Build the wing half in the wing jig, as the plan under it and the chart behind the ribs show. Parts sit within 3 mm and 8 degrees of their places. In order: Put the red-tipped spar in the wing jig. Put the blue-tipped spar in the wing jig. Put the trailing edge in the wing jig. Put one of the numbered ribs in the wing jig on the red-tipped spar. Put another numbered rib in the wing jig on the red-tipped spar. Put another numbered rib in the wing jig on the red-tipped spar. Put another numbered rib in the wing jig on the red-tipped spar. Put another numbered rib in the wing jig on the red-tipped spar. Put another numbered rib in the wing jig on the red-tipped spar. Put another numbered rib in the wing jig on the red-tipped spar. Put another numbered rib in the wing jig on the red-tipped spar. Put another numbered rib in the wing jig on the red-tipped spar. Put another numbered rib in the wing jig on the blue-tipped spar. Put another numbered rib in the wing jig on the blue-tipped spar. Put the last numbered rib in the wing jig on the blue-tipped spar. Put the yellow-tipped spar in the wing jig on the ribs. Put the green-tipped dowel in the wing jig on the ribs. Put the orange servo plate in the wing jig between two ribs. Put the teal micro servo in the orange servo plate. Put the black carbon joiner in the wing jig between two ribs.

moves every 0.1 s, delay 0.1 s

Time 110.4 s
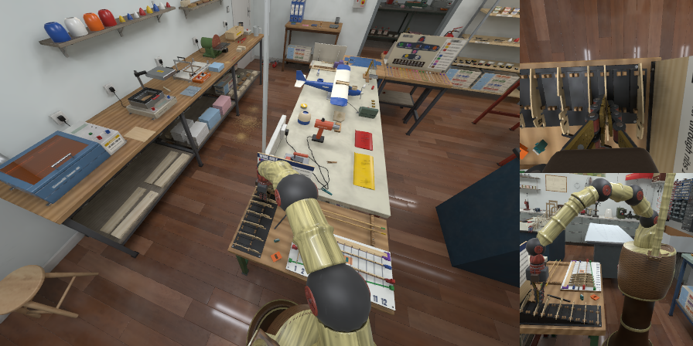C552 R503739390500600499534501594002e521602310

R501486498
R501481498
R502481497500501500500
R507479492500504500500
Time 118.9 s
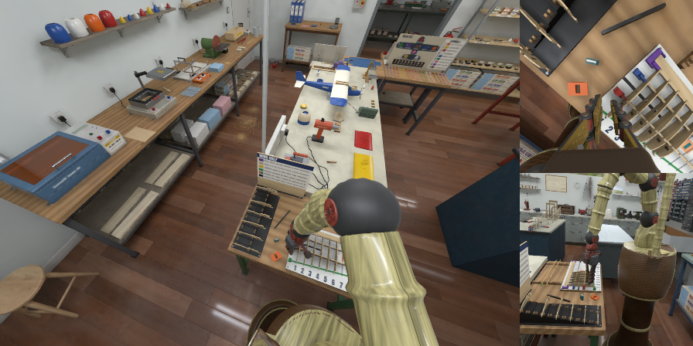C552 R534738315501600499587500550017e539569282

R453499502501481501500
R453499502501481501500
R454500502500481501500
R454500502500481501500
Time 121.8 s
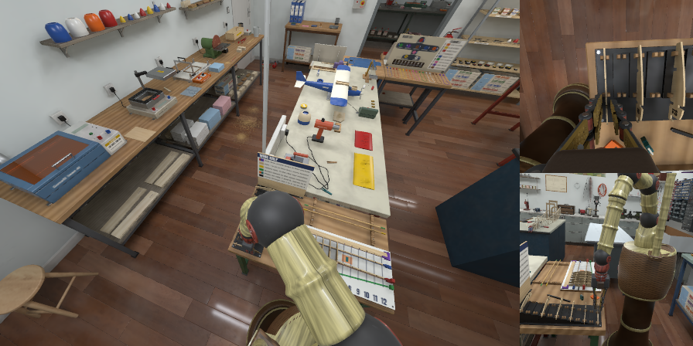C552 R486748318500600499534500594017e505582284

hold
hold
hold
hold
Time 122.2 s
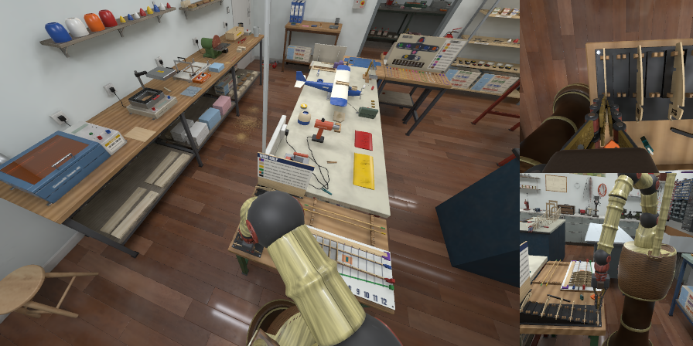C552 R486748318500600499534500594002e505582284

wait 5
R500498498
hold
hold
R501492498
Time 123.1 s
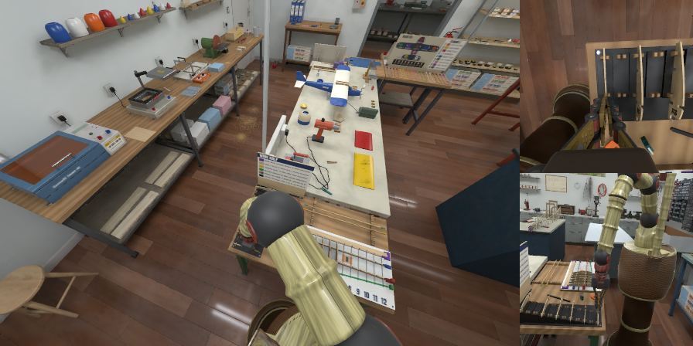C552 R486748318501600499534500594002e504581284

R501486498
R500482498
R501481498500501500500
R506474499500503500500
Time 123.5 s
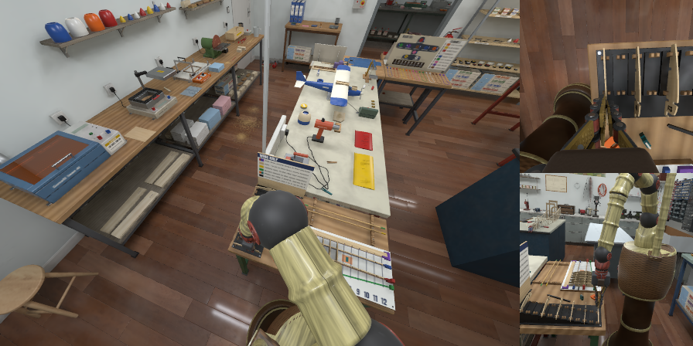C552 R486743318500600500534500594002e506576281

R514471497500505500500
R527477495500510500500
R539487493499515500500
R546495492499517500500
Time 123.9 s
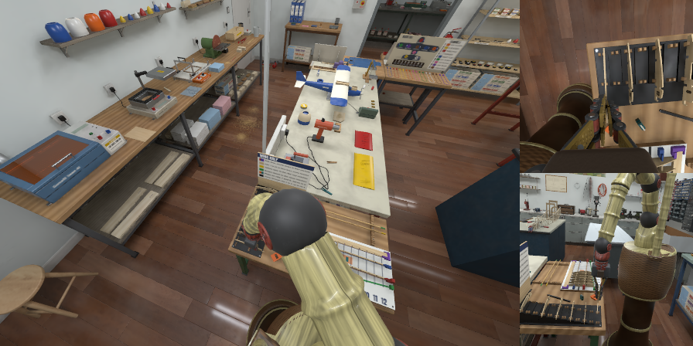C552 R494734317500600500544500590002e515569278

R549498492499518500500
R550499491499519499500
R549499491499519499500
R549499491499519499500
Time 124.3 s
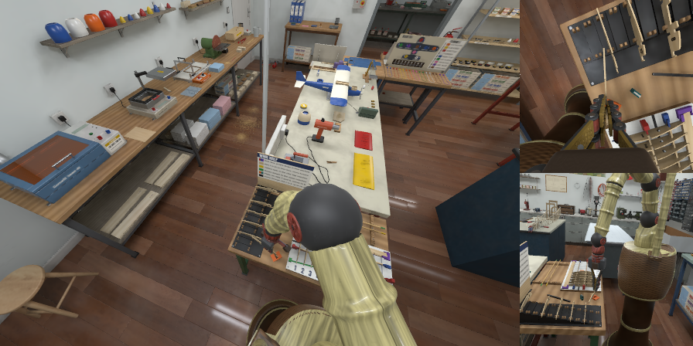C552 R513733314499600498566502575002e526566278

R550499491499519499500
R550498491499519499500
R550499491499519499500
R550499491499519499500
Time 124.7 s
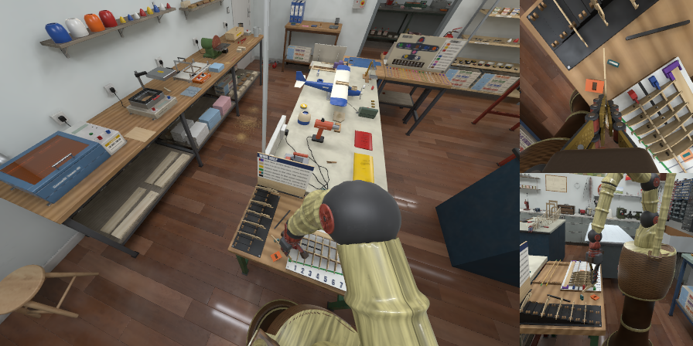C552 R531733311498600497582503557002e537565278

R550499491499519498500
R550498492499519498500
R550499492499518498500
R550499491499518498500
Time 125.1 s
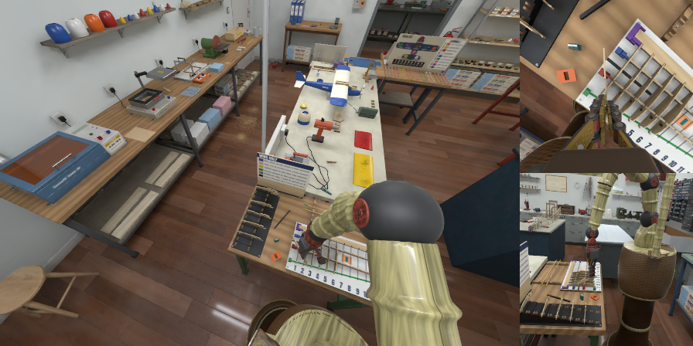C552 R551733307497600496595504532002e550565277

R550499491499519498500
R550498492499519499500
R550499492499519499500
R550499492499519498500
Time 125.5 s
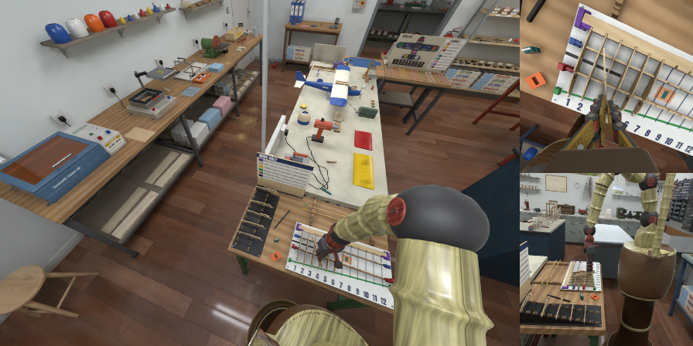C552 R572733304497600495600503505002e564565275

R550499491498519498500
R548500492498518498500
R545502493499516498500
R533508494499512498500
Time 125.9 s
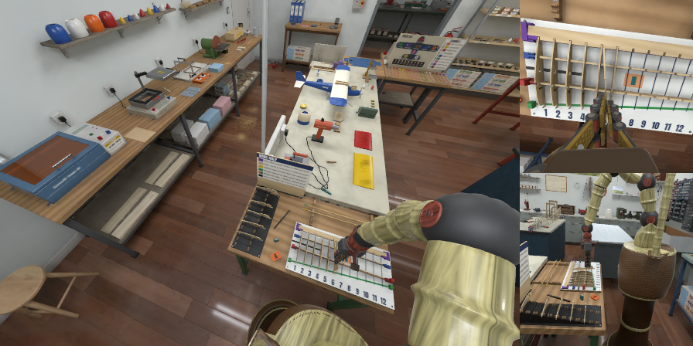C552 R592734301496600494598502478002e576567272

R521513496499508498500
R509513498
R503510499500501499500
hold
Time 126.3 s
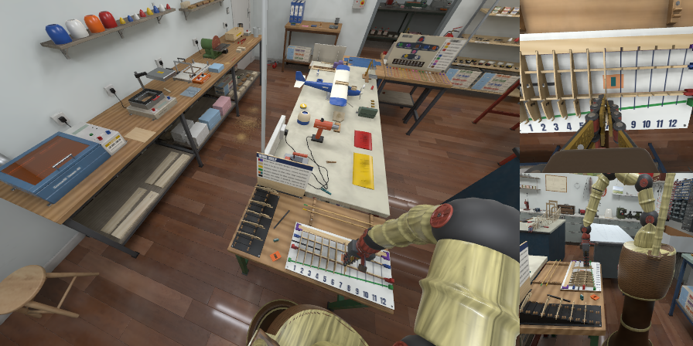C552 R601739299497600493594500466002e583571273

R500500499
hold
R500499499
hold
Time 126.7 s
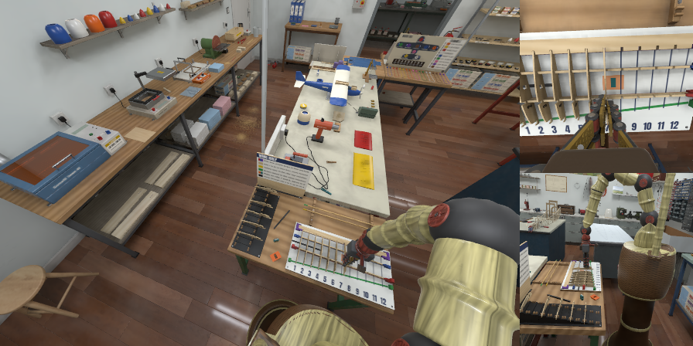C552 R602740299498600493594500466002e584573274

hold
hold
R500499499
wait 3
R500500499
R500502499
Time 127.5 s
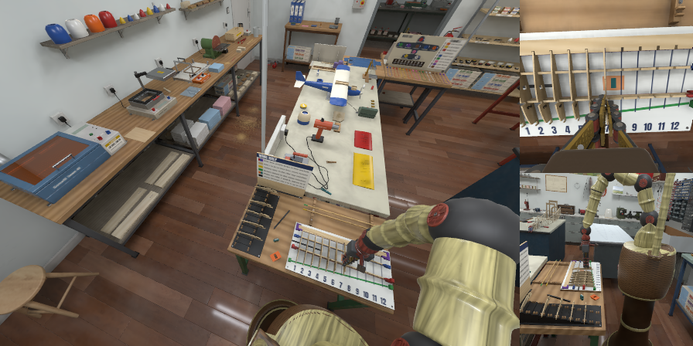C552 R601740300498600493594500466002e583573274

R500504499
R500504499501501500500
R501504499
R501503499
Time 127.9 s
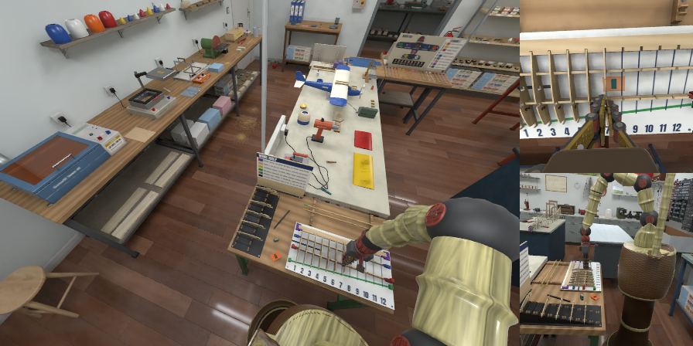C552 R601742300497600494594500465002e584574275

R500504499
R500504499502500500500
R499506498504500499500
R500505497505500498500
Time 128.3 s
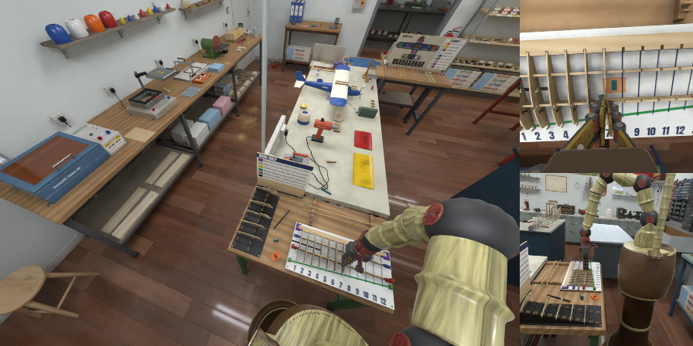C552 R602745300498600495594501465002e585576275

R500503497
R500500498501500500500
hold
hold
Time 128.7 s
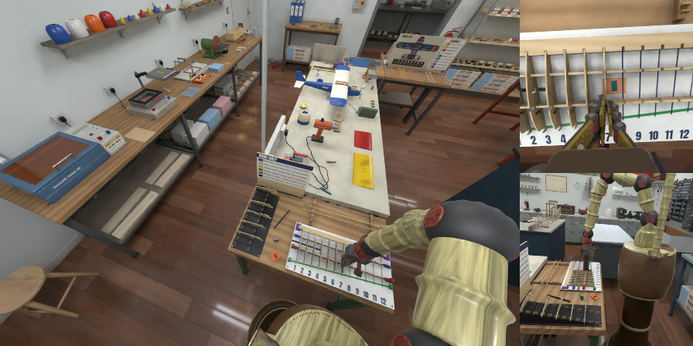C552 R602746300499600499594500465002e585577275

R500499499500500500511
hold
hold
hold
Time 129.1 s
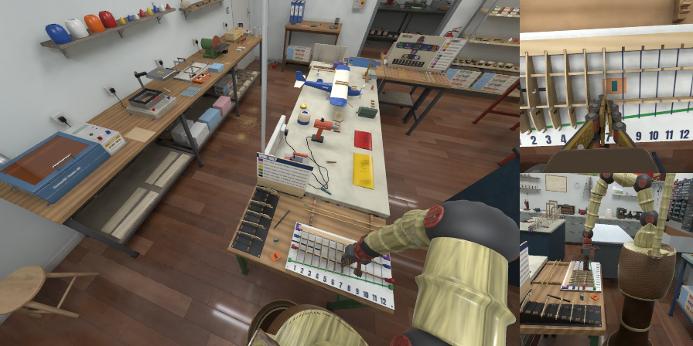C552 R601746300499600499594500465002e585577275

hold
hold
hold
hold
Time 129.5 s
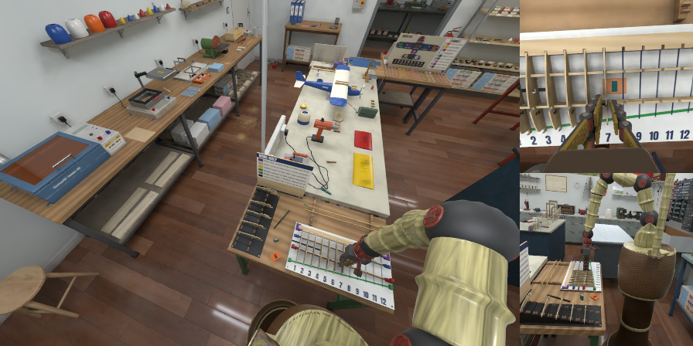C552 R601746300499600499594500465017e585577275

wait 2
R500494498
R500488499
R498478500501499500500
R494472503500497500500
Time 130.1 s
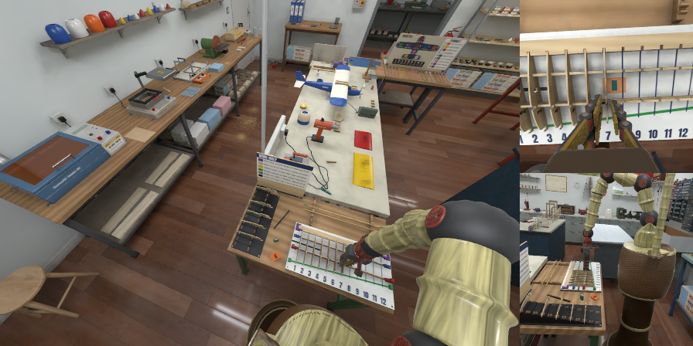C552 R601744299499600499594500465017e584575274

R484473509500493500500
R474481516500488500500
R465490521500484500500
R460495525500482500500
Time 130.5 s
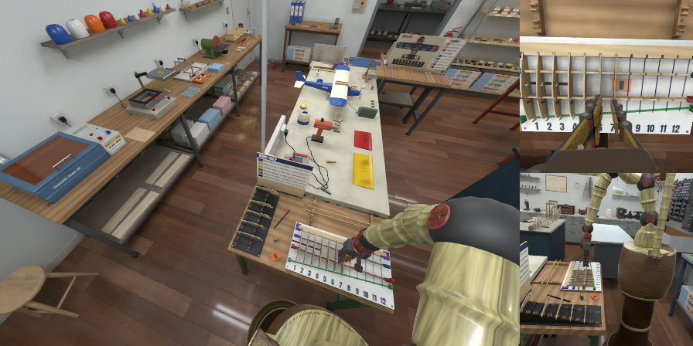C552 R595735304500600500597500474017e577567272

R458498526500482501500
R458498526500481501500
R458498525501481501500
R458497525501481501500
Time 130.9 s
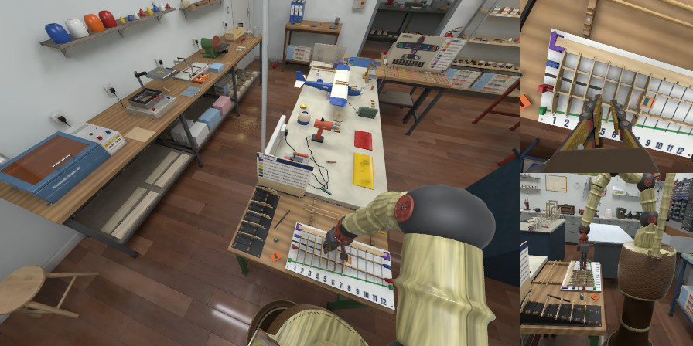C552 R579734314500600499600500500017e566567278

R458497525501481501500
R458497526501481501500
R458498526500481501500
R458497526500481501500
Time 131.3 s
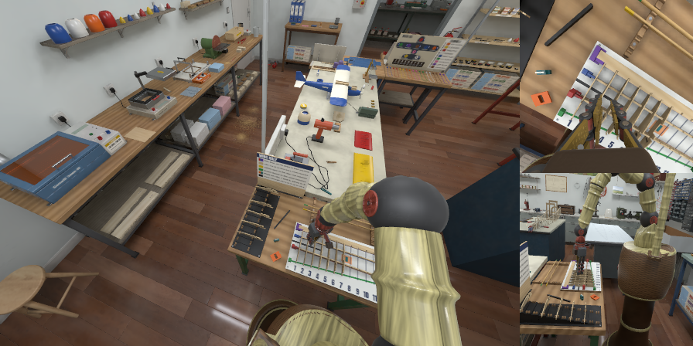C552 R561733326500600499596500528017e554568283

R458497526501481501500
R458497525501482501500
R458497525501482501500
R458497525500481501500
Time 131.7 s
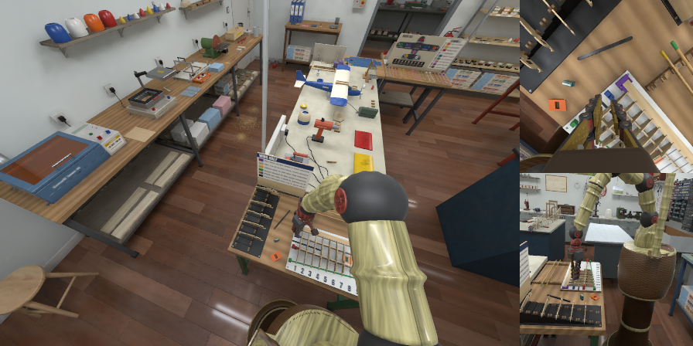C552 R542732338500600499583500555017e541571288

R458497525500481501500
R459497526501481501500
R459498525501482501500
R458497525501482501500
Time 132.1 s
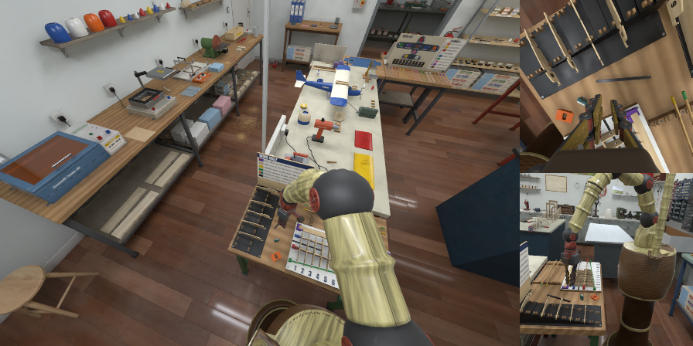C552 R525732349500600499565500576017e531576292

R458497525501481501500
R460497524501482500500
R466502520500485500500
R474506515500488501500
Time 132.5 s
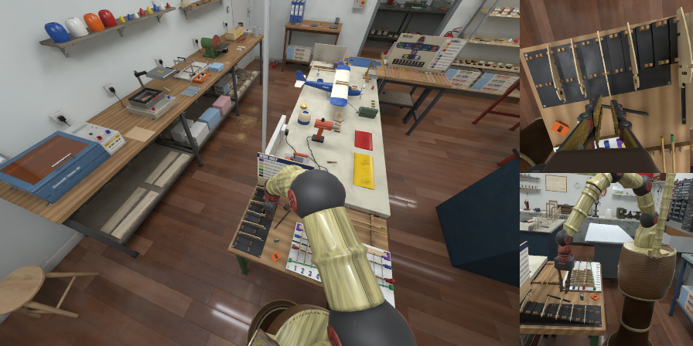C552 R510732359501600499546500589017e524580295

R486509508501493501500
R495507503501497501500
R499503499
hold
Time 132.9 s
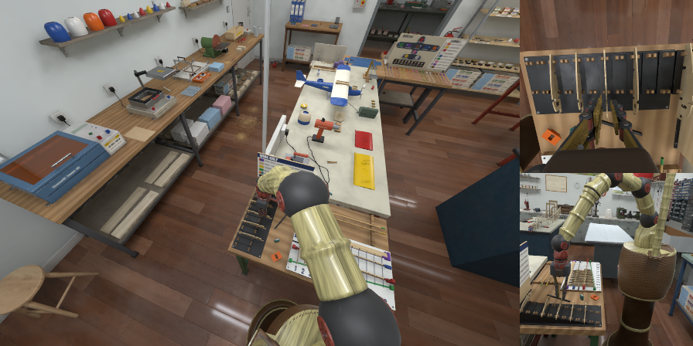C552 R502736364500600499534501594017e521585298

hold
hold
R501501499
R501504499
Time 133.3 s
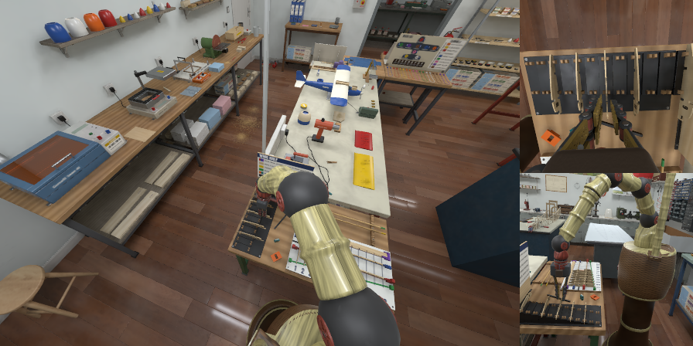C552 R502736364500600500535501594017e520586299

R501508499
R500509499
R500507499
R500504498
